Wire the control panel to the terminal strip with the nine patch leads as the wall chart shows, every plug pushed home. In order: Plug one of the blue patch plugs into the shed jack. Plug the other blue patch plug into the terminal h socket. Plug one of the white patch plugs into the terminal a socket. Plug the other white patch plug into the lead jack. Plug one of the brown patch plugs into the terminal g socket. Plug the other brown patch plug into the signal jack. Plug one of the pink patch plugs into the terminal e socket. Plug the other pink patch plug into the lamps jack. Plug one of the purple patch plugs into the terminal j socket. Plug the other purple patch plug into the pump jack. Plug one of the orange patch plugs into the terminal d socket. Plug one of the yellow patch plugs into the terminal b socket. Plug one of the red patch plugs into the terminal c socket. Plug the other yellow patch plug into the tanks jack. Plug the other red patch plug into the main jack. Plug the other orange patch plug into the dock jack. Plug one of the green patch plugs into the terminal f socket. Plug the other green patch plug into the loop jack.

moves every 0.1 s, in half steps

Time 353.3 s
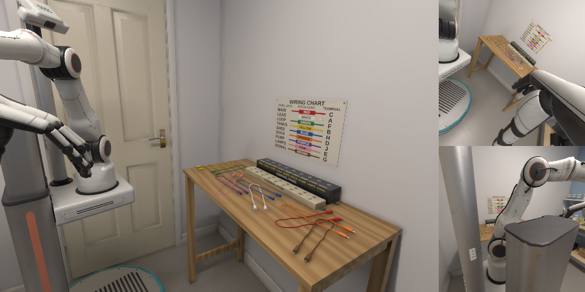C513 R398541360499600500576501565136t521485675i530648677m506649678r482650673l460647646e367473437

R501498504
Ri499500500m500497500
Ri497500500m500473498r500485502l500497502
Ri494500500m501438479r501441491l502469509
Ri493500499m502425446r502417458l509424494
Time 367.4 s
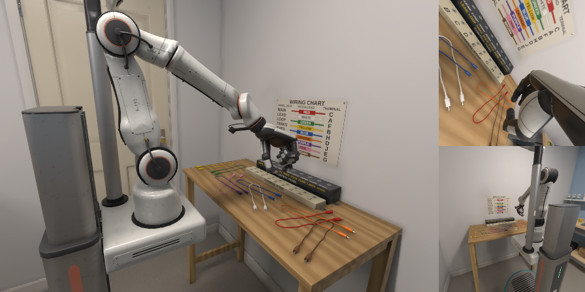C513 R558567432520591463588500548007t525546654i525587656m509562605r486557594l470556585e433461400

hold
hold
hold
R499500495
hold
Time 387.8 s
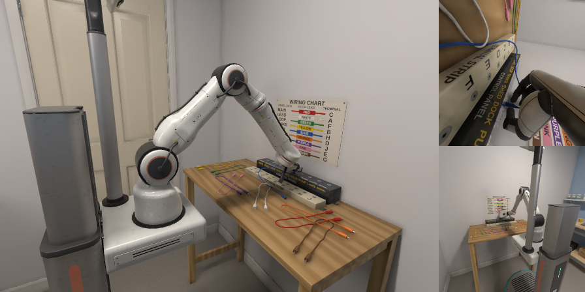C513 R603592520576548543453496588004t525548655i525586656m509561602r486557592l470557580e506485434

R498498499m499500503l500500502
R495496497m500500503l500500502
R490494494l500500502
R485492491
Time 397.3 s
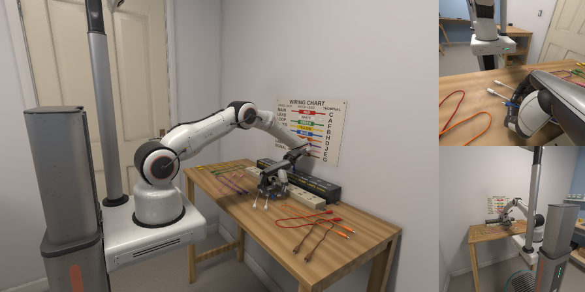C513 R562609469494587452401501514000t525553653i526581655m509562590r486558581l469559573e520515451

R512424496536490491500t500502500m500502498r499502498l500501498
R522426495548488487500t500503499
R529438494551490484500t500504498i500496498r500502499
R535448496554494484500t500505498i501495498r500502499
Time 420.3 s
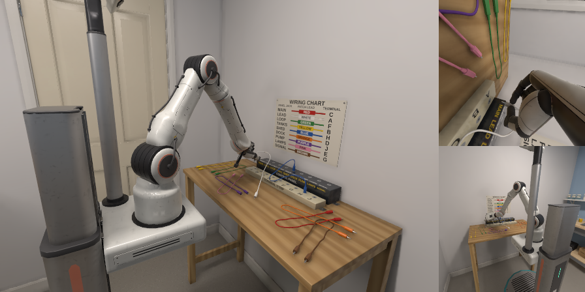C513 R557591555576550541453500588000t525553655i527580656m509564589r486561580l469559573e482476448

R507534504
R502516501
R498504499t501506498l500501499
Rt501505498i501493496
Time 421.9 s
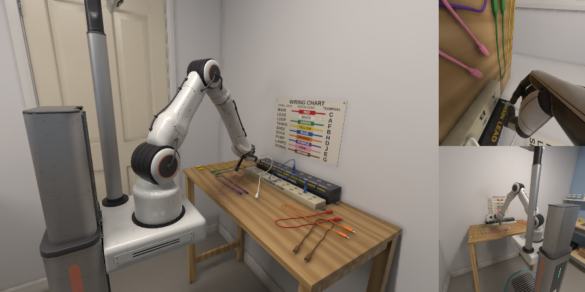C513 R558594556576550541452500588000t525553655i526580656m509564591r485561581l469559574e485479450

hold
hold
hold
hold
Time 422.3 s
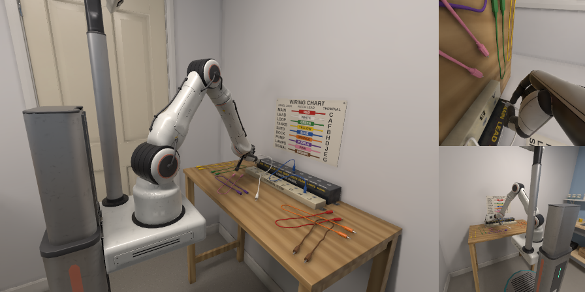C513 R558594556576550541452500588000t525553655i526580656m509564591r485561581l469559574e485479450

hold
hold
hold
hold
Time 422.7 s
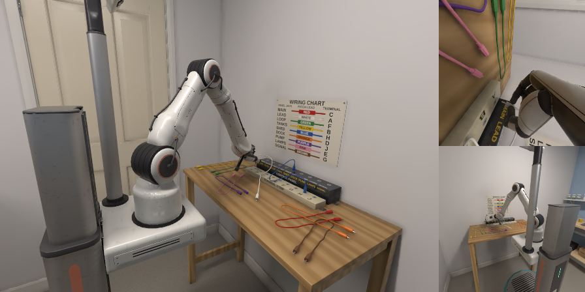C513 R558594556576550541452500588000t525553655i526580656m509564591r485561581l469559574e485479450

hold
hold
hold
hold
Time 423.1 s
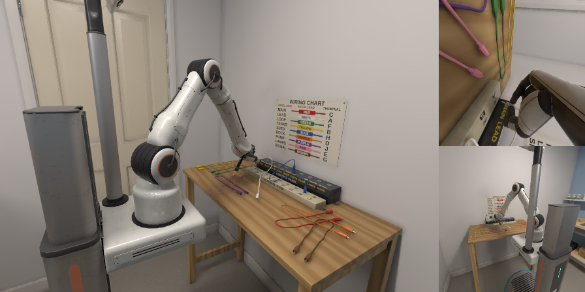C513 R558594556576550541452500588000t525553655i526580656m509564591r485561581l469559574e485479450

hold
hold
hold
hold
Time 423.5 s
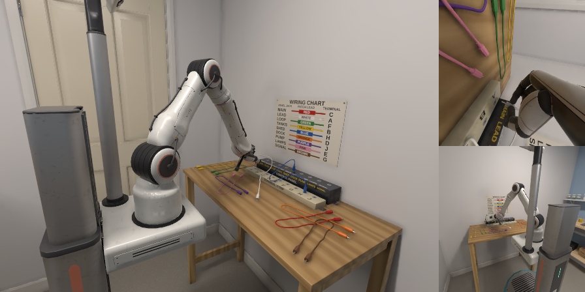C513 R558594556576550541452500588000t525553655i526580656m509564591r485561581l469559574e485479450

hold
hold
hold
hold
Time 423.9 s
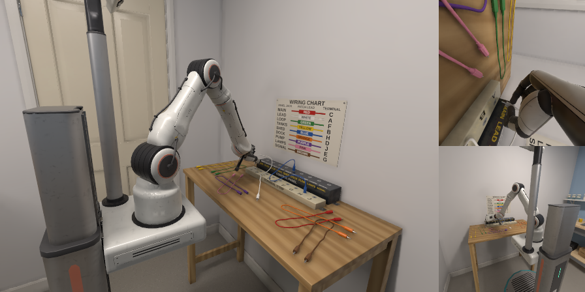C513 R558594556576550541452500588000t525553655i526580656m509564591r485561581l469559574e485479450

hold
hold
hold
hold
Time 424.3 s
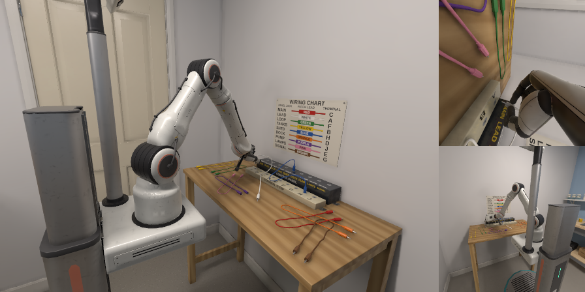C513 R558594556576550541452500588000t525553655i526580656m509564591r485561581l469559574e485479450

hold
R502506497507500488500
R504514493513500475500
R504522493510500480500
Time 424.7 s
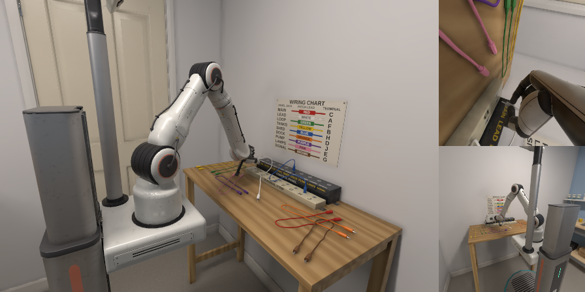C513 R559596556581540544452500588000t525553655i526580656m509564591r485561581l469559574e486481453

R503518495t500504498i501495497m500500499l501500500
R500512496t500505498i501494497r500500499l500501499
R498508496t500503499i501496498
R498508496l501500500
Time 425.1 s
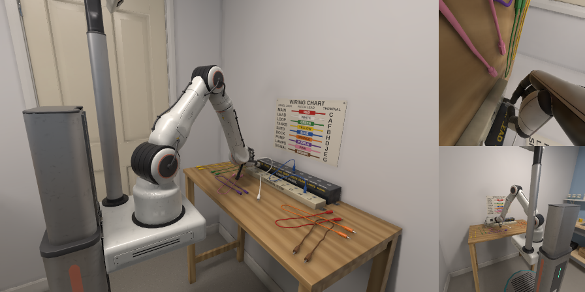C513 R559599556581538544452500588000t525553655i526580656m509564590r485561580l468559573e488484455

R499506497m500500501r500500501
hold
Ri500495497
R499500497t501504498m500500499r500500499
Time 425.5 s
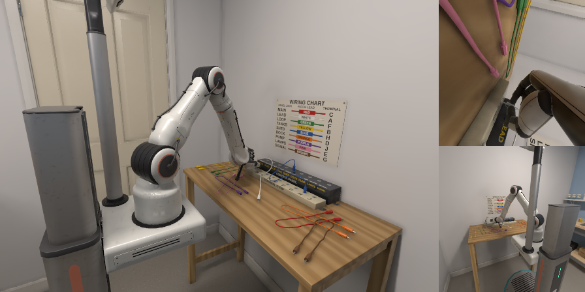C513 R559599556581538544452500588000t524553655i526580656m509564591r486561581l469559573e489484455

Rt501505498i501494497l500500499
Rt501506497i501493496r500501499
Rt502507497i502492496m500500499r500501499
Rt502508497i502491495
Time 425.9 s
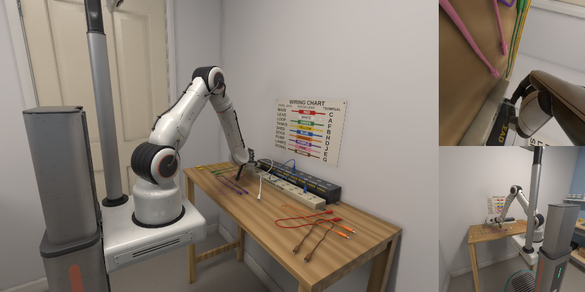C513 R559599556581538544452500588000t524553655i526580656m509564590r486561580l468559573e489484455

hold
R498502496t502511495i502489493
Rt502512495i502488493
R496504495
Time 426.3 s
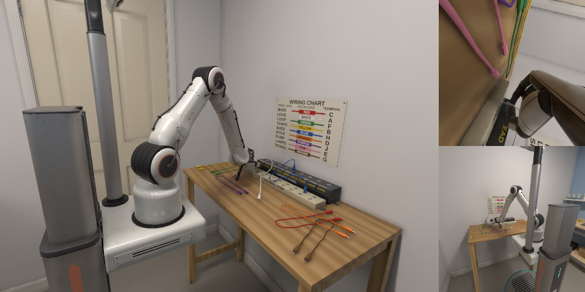C513 R559600556581538544452500588000t524553655i526579656m509564589r486561580l468559572e489484455

R496506495
hold
hold
hold
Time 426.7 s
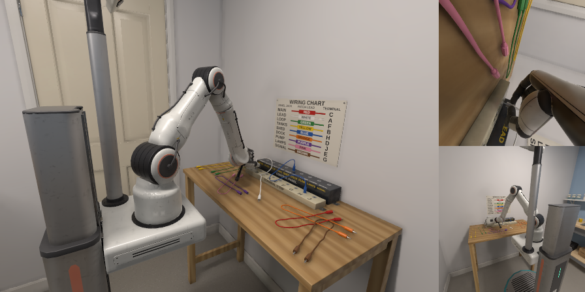C513 R559600556581538545452500588000t524553655i526580656m509564589r486561580l468559572e489485455

R496502495501500503500t503514493i503486491
R492500493503500507500t504520489i504480487
R492504493501500510500t505521489i505479487
R496506495499500513500i504479486
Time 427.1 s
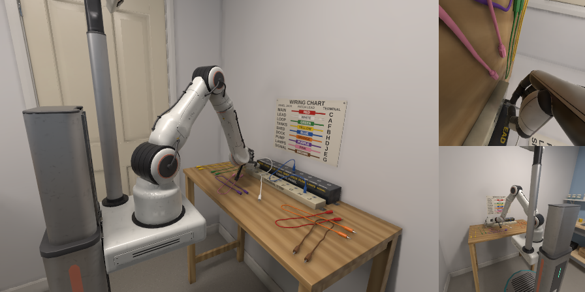C513 R558600555579541545452497588000t523553655i526579657m509564589r486561580l468559572e489484455

R498508496496500514500
R498510496495500513500
R493510491
R492514490
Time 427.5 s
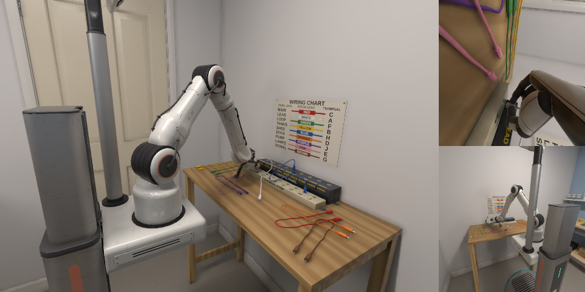C513 R558601555577547544452496588000t524553655i526579657m509564589r486561580l468559572e489483454

R493518491
R495520492
R497522493
R497524493
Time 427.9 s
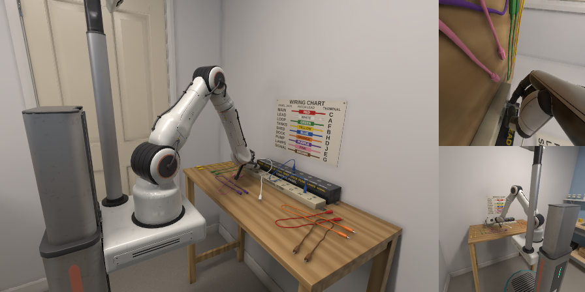C513 R558603555577547544452496588000t523553655i526579657m509564589r486561580l468559572e489484454

hold
R495516492
hold
hold
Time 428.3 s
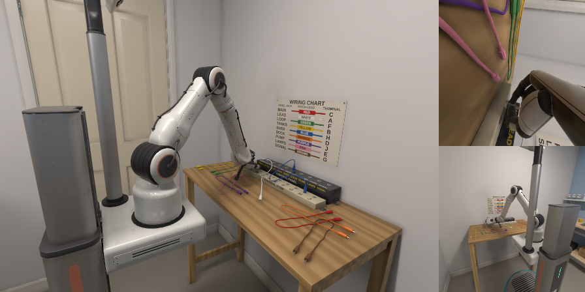C513 R558603555576547544452495588000t523554655i526579657m509564589r486561580l468559572e490485455

hold
hold
R496508495t505517492i503482489
R498500496500500500500t502507497i501493496
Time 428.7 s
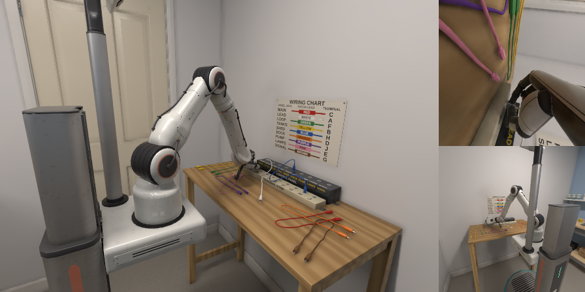C513 R558603555576547544453495588000t524553655i528579657m509564589r486561580l468559572e489484454

R497500498501500498500t499500500i499500500
Rt499499500i499501500
R499498497t500498500i499502500
Rt501498500i500503500
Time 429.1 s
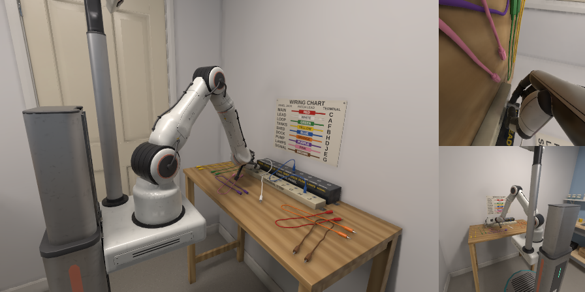C513 R558603555577547544452495588000t522551655i526581657m509564589r486561580l468559572e489484455

Rt500496500i499504500
Rt500496500
Rt500498500i499502500m500499503r500499502l500499502
Rt502500500m500499508r500496505l501497504
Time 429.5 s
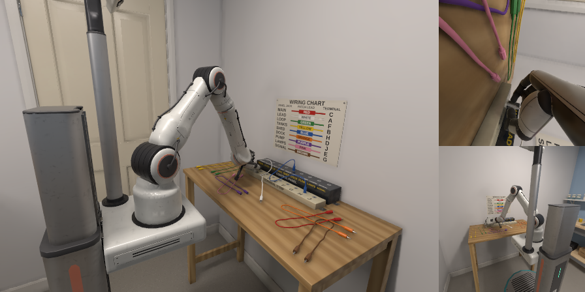C513 R558603555577547544452496588005t522548655i525585657m509563591r486560581l468558574e489484455

Rm500499508r500495506l501498507
Rm500500509r500498508l501499505
R496496495m500499507r500500506
R491496495m500499505r500501505l501500502
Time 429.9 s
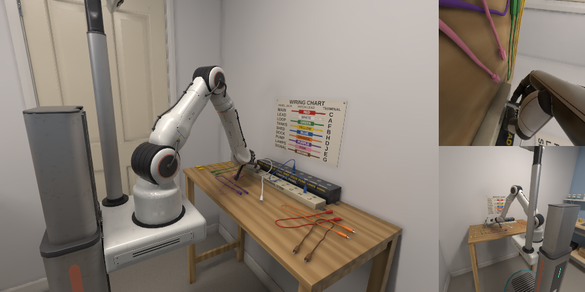C513 R557603555577547544452496588004t524548655i525585657m509561602r486557590l469556580e489484454

R485492491m500500503r500500503l501500502
R479488488t500498500i499502500m500501503r500500503l500500502
R475482483l500500502
R471476475502498501500l500500502
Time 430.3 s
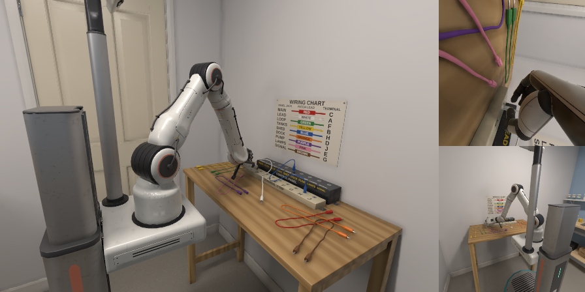C513 R553600552577547544452495588006t524547655i525587657m509562605r486557593l469556583e487481453

R467474457503490507500i500500499l501500502
R467476438506482513500
R473482428509474520500l501499501
R478490428510468527500
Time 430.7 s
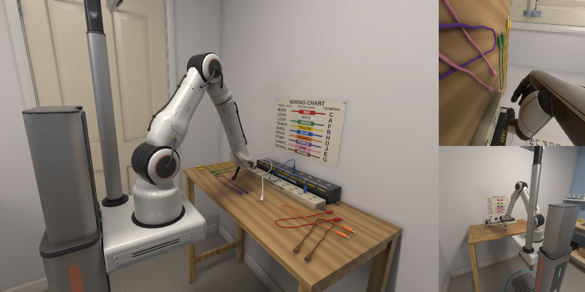C513 R545596540564551557441485579007t524546655i525587656m509562606r486557594l470556584e486476443

R482496433507464532500
R483496439501460533500
R486496442497456533500
R489498444490454532500
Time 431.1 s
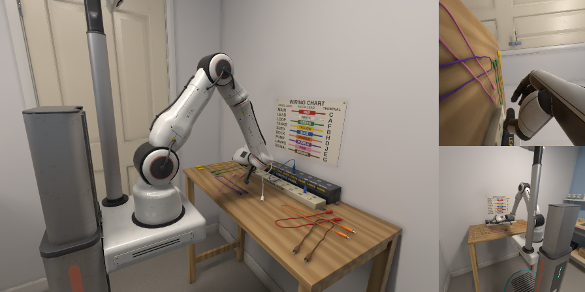C513 R539596528530563572425469558007t524546655i525587656m509562606r486557594l470555584e495477435

R490500450482454529500
R491500453475454527500
R494498452468456523500
R497498454464458518500
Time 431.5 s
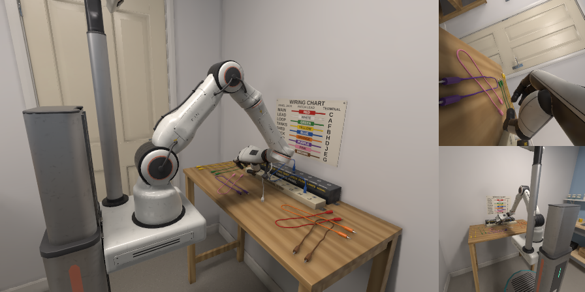C513 R536596517495578562415464538007t524546655i525587656m509562606r486557594l470555584e503483434

R502500454457462516500
R503500455452468513500
R508500456449472511500
R511500458448476509500
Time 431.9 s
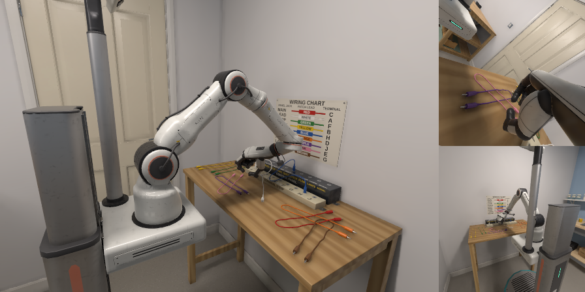C513 R536597506476593529411467530007t524546655i525587656m509562606r486557594l470555584e508489439

R519500457445482506500
R523500458442488503500
R532502459442492500500
R539502458441496497500
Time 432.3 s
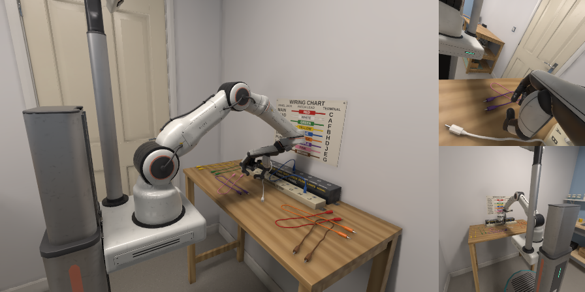C513 R542597495473595487409479535007t524546655i525587656m509562606r486557594l470555584e512498446

R547506453443502494500
R549512450446506493500
R545526448450508493500
R533540452461508495500
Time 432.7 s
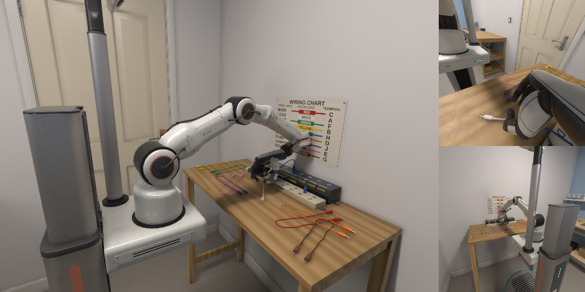C513 R552601483474585454410497544007t524546655i525587656m509562606r486557594l470555584e518511450

R517544464478504498500
R503540476492500498500
R498524487
R498506496
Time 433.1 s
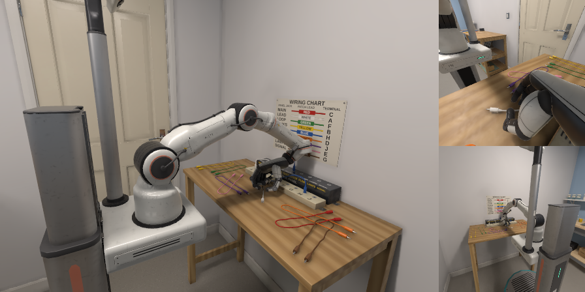C513 R553608478474582449411500545007t524546655i525587656m509562606r486557594l470555584e520517451

hold
hold
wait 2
R499500497
hold
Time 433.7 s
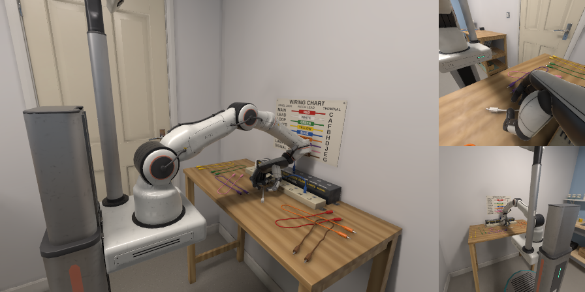C513 R553608479475582449411500545007t524546655i525587656m509562606r486557594l470555584e520516451

hold
hold
R494500487500494500500
R489502472500488500500
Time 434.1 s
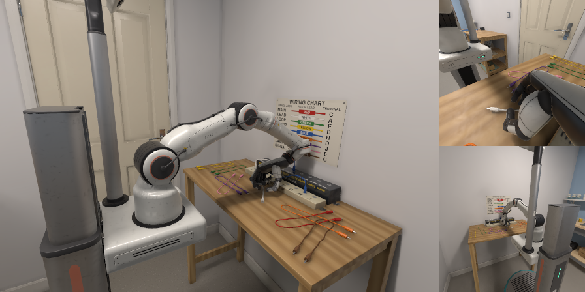C513 R553608478475582448410500543007t524546655i525587656m509562606r486557594l470555584e520516451

R486506461500484500500
R485510458502484501500
R486514461502484501500
R487514467500484500500
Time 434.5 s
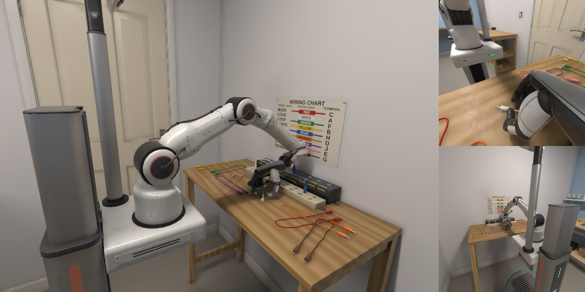C513 R550610469481582446405500532007t524546655i525587656m509562606r486557594l470555584e518511450

R491516476
R494518487500496500500
R499516495
R499512497
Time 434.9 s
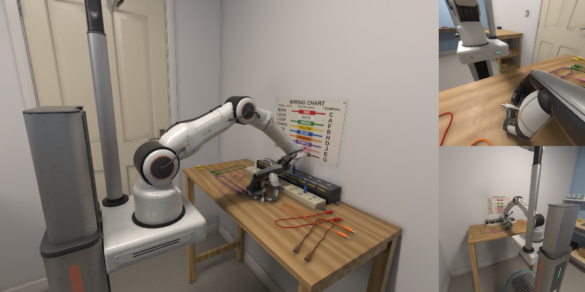C513 R549614466484582445404500528006t525547654i525587656m509562606r486557594l470555584e518511450

hold
Rt499501501i500498501
R497506498t499503501i500496501
hold
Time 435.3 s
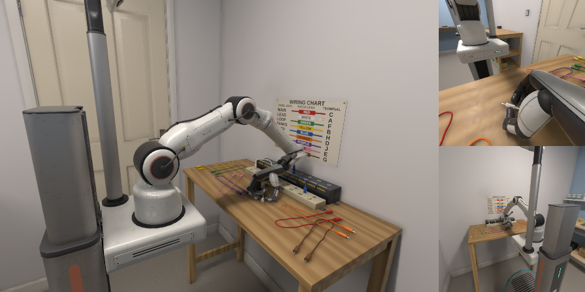C513 R549614466484582445404500527004t526548654i525585656m509562606r486557594l470555584e518511450

Rt499504500i501495500
Ri500495500
Rt498503500
Rt498499500i499500500
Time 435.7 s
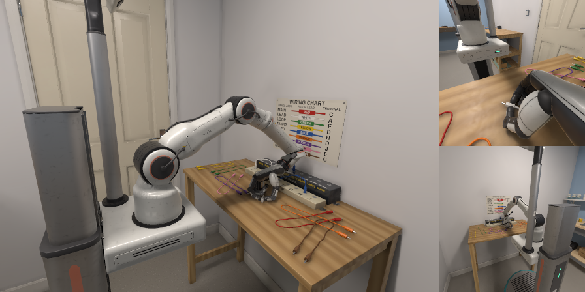C513 R549614466484582445404500527000t526550654i526581656m509562606r486557594l470555584e518511450

Rt499502499i501497499m499500498r500500499l500500499
Rt499506498i501494498m500499495r500500496l501500496
Rt499508497i501492497
Ri501493497m500500495r500500496l501501496
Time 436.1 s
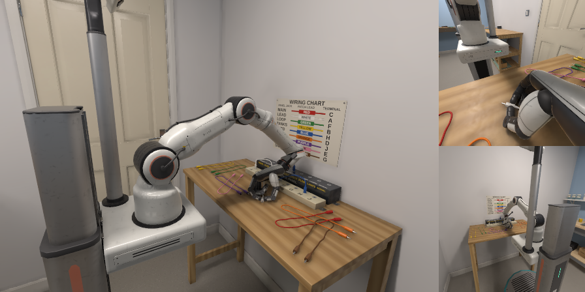C513 R549614466484582445404500527000t526551654i526579656m509561601r486557590l470555581e518511450

Rm500500495r500500496l501501496
Rr500500496
Rm500500496r500501496l500501497
Ri501493497m500500496r500501496l500501497
